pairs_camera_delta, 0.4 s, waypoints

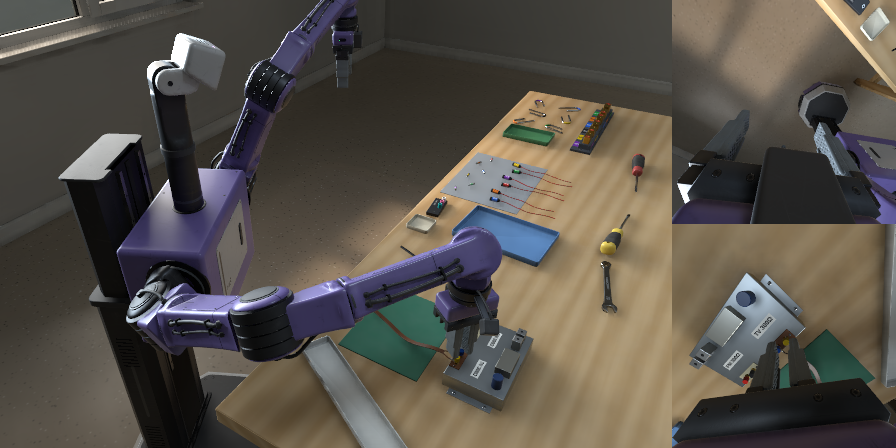R 219 217 970, 2 83 56, -94 20 -27, 17. L 22 -392 1449, 2 83 56, -10 56 -82, 94. Base. Camera 796, -2 -83 -56

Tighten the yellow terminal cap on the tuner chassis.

R: position x=+1 y=+19 z=-1 rotation rx=-0.3 ry=-0.5 rz=-0.5 | L: position x=+0 y=+0 z=+0 | base forward=+0 left=+0 turn_left=+0.0
